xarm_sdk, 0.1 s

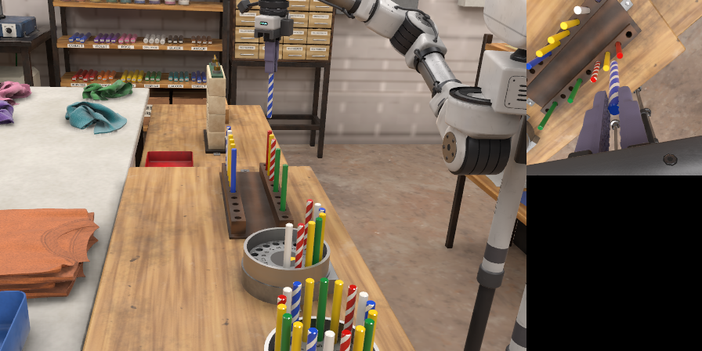R 689 -204 300, 0 -1 -100, -20 -98 1, 10. Base. Camera 463 1104 555, 16 -91 -37, -98 -19 4
arm.set_servo_cartesian([688.6, -203.9, 300.0, 179.5, 0.2, -11.4])
arm.set_gripper_position(81)
base.move(0.0, 0.0, 0.0)

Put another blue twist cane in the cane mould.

arm.set_servo_cartesian([677.2, -150.3, 307.0, 179.5, 0.2, -11.4])
arm.set_gripper_position(3)
base.move(0.1, -0.1, 0.0)
